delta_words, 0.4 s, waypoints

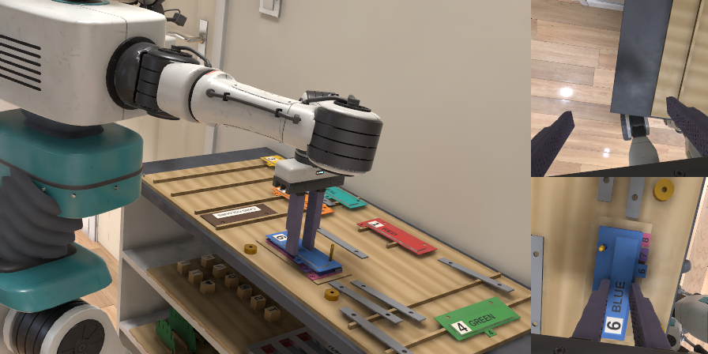R 126 561 1155, 0 100 -1, -80 -1 -59, 27. L -233 446 1586, 0 100 0, 79 0 -61, 128. Base. Camera 1399, 4 35 94, 99 -11 0

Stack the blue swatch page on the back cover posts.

R down 3 tipaway 0 open 15 B500500500
